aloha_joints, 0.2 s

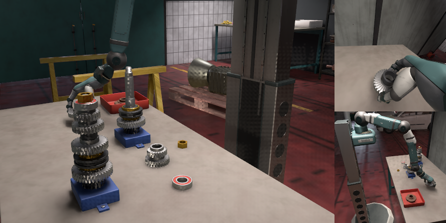R joints 29 95 73 -32 38, 593 -260 830, 35 22 -91, 53 -85 0, 71, tips 13 5 125, 21 91 125, 4 91 125. Torso joints 936. Base. Camera 983 873 1201, -54 -78 -31, -82 58 -2
[0.508, 1.656, 1.280, -0.552, 0.655, 0.74, 0.013, 0.005, 0.125, 0.021, 0.091, 0.125, 0.004, 0.091, 0.125, 0.936, 0.000, 0.000, 0.000]

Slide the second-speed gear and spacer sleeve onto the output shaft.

[0.491, 1.496, 1.488, -0.600, 0.649, 0.59, 0.019, 0.048, 0.117, 0.020, 0.061, 0.122, 0.004, 0.077, 0.124, 0.937, 0.000, 0.000, 0.000]
